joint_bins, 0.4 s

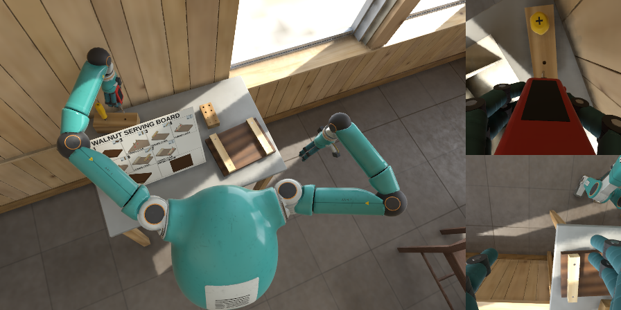R joints 104 136 -59 132 122 -93 -84, 283 -411 236, 0 0 -100, -34 94 0, 110, tips 0 -64 146, 12 63 146, -12 63 147. L joints 136 77 -96 71 -69 98 9, 583 360 258, 0 0 -100, 97 -23 0, 35, tips 0 27 145, 12 -26 146, -12 -26 146. Torso joints 374. Base. Camera -142 99 1359, 36 -14 -92, -14 -99 9

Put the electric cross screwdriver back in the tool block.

128 128 128 128 128 128 128 222 128 128 128 128 128 128 128 128 128 116 132 128 134 125 116 127 41 128 128 128 128 128 128 128 128 128 128 128 128 128
